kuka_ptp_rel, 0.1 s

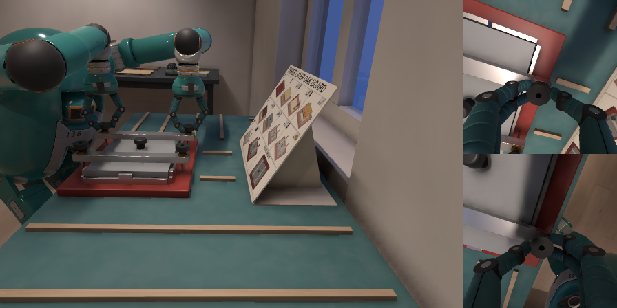R joints 115 50 -59 140 106 -97 -107, 287 -66 912, 0 0 -100, -72 -70 0, 25, tips 0 -20 145, 12 21 146, -12 22 146. L joints 125 46 -78 92 -78 90 112, 511 27 911, 0 0 -100, 79 62 0, 24, tips 0 21 145, 12 -19 146, -12 -22 146. Torso joints 367. Base. Camera 927 -778 1178, -31 88 -36, 94 34 4

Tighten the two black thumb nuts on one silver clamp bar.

R: PTP_REL {A1 2.36, A2 0.96, A3 -1.74, A4 0.01, A5 0.86, A6 1.67, A7 11.49}
R: GRIP(10.0)
L: PTP_REL {A1 -0.11, A2 -0.04, A3 0.93, A4 -0.31, A5 -0.01, A6 0.89, A7 -12.33}
L: GRIP(9.3)
SET_torso({t1 -2.2})
